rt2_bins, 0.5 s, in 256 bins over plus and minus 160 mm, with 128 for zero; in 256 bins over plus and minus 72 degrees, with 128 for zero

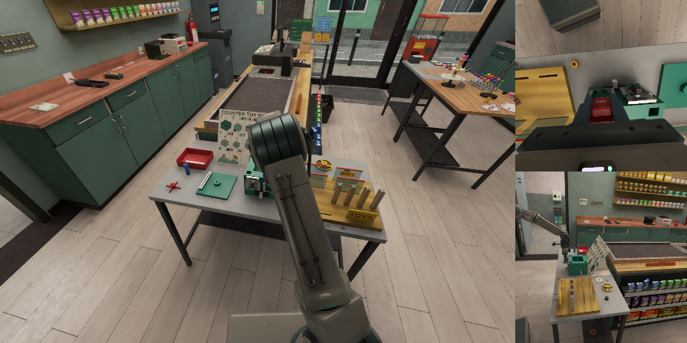R 641 77 124, 1 0 -100, 24 97 0, 33. Base. Head -1 41. Camera 8 148 733, 75 -2 -66, -3 -100 0

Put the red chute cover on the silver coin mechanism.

0 128 128 121 128 128 128 255 128 128 128 128 128
